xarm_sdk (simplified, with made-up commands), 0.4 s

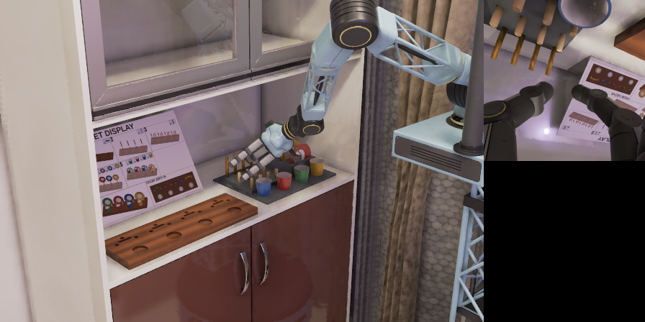R 652 359 150, 77 20 -61, -38 91 -18, 23, tips 0 -26 176, 30 119 162, 0 20 178, -30 119 162. Camera -949 1700 970, 72 -58 -37, -63 -77 -1
arm.set_servo_cartesian([651.8, 359.3, 149.6, -163.7, 50.8, -144.4])
arm.set_gripper_position(126)
arm.move_thumb(0.0, -26.3, 176.1)
arm.move_index(30.3, 119.4, 161.7)
arm.move_middle(0.0, 19.6, 177.6)
arm.move_ring(-30.3, 119.4, 161.7)

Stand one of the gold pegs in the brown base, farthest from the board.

arm.set_servo_cartesian([707.5, 333.7, 150.4, -138.0, 54.3, -131.0])
arm.set_gripper_position(9)
arm.move_thumb(0.0, -14.6, 171.9)
arm.move_index(30.3, 120.5, 160.2)
arm.move_middle(0.0, 3.3, 171.4)
arm.move_ring(-30.3, 120.5, 160.2)
